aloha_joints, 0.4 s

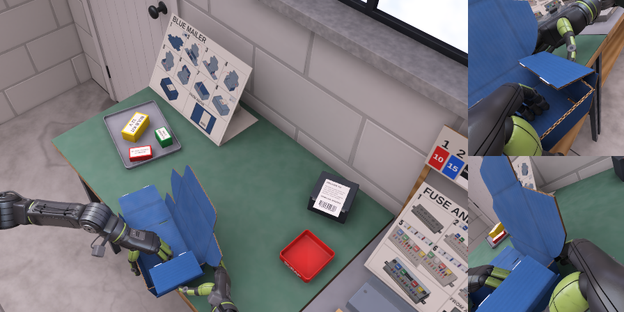R joints 21 25 -13 87 88 -65 15, 497 -96 911, -27 88 -39, 96 27 -6, 96, tips 15 -8 123, 21 106 124, 4 106 125, -12 107 122, -28 103 103. L joints 35 32 -52 112 48 -58 28, 429 6 869, -11 -33 -94, -81 58 -11, 66, tips 14 -4 124, 21 -86 126, 4 -85 125, -12 -81 121, -27 -83 110. Torso joints 434. Base. Camera 236 -542 2012, 43 47 -77, 74 -67 0
[0.604, 0.564, -0.903, 1.948, 0.833, -1.015, 0.485, 0.69, 0.014, -0.004, 0.124, 0.021, -0.086, 0.126, 0.004, -0.085, 0.125, -0.012, -0.081, 0.121, -0.027, -0.083, 0.110, 0.373, 0.428, -0.222, 1.527, 1.534, -1.137, 0.264, 1.00, 0.015, -0.008, 0.123, 0.021, 0.106, 0.124, 0.004, 0.106, 0.125, -0.012, 0.107, 0.122, -0.028, 0.103, 0.103, 0.434, 0.000, 0.000, 0.000]

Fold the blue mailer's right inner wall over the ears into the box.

[0.597, 0.546, -0.908, 1.946, 0.793, -1.037, 0.525, 0.67, 0.015, -0.006, 0.124, 0.021, -0.085, 0.126, 0.004, -0.084, 0.125, -0.013, -0.080, 0.121, -0.027, -0.082, 0.110, 0.397, 0.426, -0.229, 1.497, 1.545, -1.157, 0.238, 1.00, 0.016, -0.008, 0.123, 0.021, 0.109, 0.123, 0.004, 0.106, 0.125, -0.012, 0.106, 0.122, -0.028, 0.104, 0.103, 0.434, 0.000, 0.000, 0.000]
